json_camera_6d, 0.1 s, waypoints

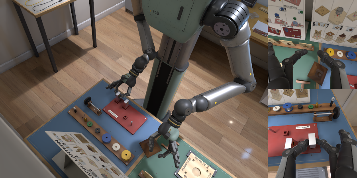R -91 37 1188, -57 81 17, -74 -59 31, 9, tips 0 -15 144, 23 80 145, 0 12 146, -23 80 145. L 100 281 879, -47 86 19, -81 -51 29, 27, tips 0 23 145, 23 -103 129, 0 -21 147, -23 -103 129. Base. Camera 1847, 9 -60 -79
{"right": {"position": [-0.091, 0.037, 1.188], "rotation": [-0.349, -0.053, -0.936, -0.745, -0.590, 0.311], "gripper": 0.009, "thumb": [0.000, -0.015, 0.144], "index": [0.023, 0.080, 0.145], "middle": [0.000, 0.012, 0.146], "ring": [-0.023, 0.080, 0.145]}, "left": {"position": [0.100, 0.281, 0.879], "rotation": [-0.343, 0.020, -0.939, -0.814, -0.505, 0.287], "gripper": 0.027, "thumb": [0.000, 0.023, 0.145], "index": [0.023, -0.103, 0.129], "middle": [0.000, -0.021, 0.147], "ring": [-0.023, -0.103, 0.129]}, "base": [0.000, 0.000, 0.000]}

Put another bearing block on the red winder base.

{"right": {"position": [-0.091, 0.037, 1.190], "rotation": [-0.350, -0.053, -0.935, -0.747, -0.587, 0.313], "gripper": 0.000, "thumb": [0.000, 0.009, 0.132], "index": [0.023, 0.079, 0.145], "middle": [0.000, -0.024, 0.123], "ring": [-0.023, 0.079, 0.145]}, "left": {"position": [0.101, 0.281, 0.879], "rotation": [-0.342, 0.017, -0.940, -0.812, -0.508, 0.286], "gripper": 0.028, "thumb": [0.000, 0.024, 0.145], "index": [0.023, -0.102, 0.129], "middle": [0.000, -0.021, 0.147], "ring": [-0.023, -0.102, 0.129]}, "base": [0.000, -0.001, 0.000]}
